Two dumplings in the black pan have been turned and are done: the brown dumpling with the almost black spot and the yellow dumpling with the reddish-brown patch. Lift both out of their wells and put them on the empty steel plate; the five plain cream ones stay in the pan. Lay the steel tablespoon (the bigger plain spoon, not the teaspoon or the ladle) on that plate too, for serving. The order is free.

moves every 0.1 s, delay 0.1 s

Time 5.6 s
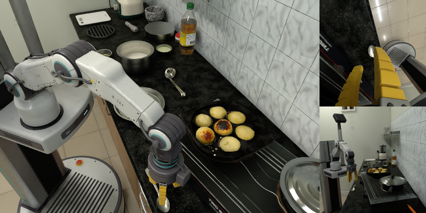C542 R505659343500600500407500463055e453577379

hold
R499507500
R499515500
R498526500
R498533500
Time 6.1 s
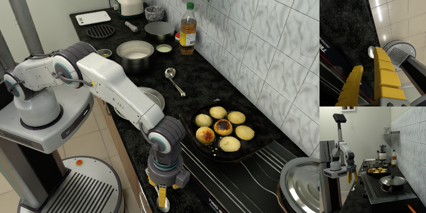C542 R505663343500600500407500463055e454579378

R499537500
R499536500
R499529500
R499520500
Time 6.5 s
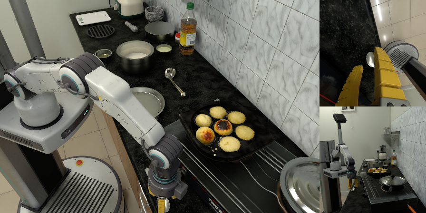C542 R504679343499600501407499463055e457587376

R500512500
R500506500
hold
hold
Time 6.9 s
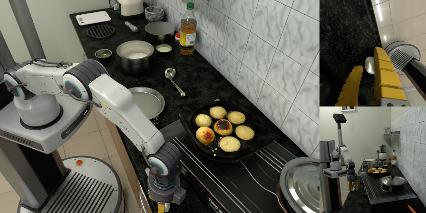C542 R504683343500600500407500463055e457588375

R500502500
R500501500500500500490
R500501500500500500490
R500501500500500500490
hold
